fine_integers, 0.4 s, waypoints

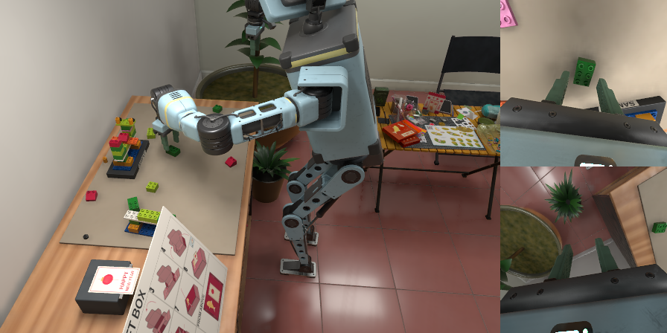R 338 -297 202, 0 0 -100, 19 98 0, 39. L 563 240 55, 0 0 -100, 35 93 0, 47. Base. Camera 78 1271 963, 13 -72 -68, -98 -18 1
33814,-29652,20221,-3007,-31255,44,3936,56265,23964,5518,5656,30852,4,4735,0,0,0

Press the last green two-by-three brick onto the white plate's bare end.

33804,-29663,20218,-3012,-31255,39,3936,56231,24030,5269,5643,30840,-12,4735,-1,0,-1
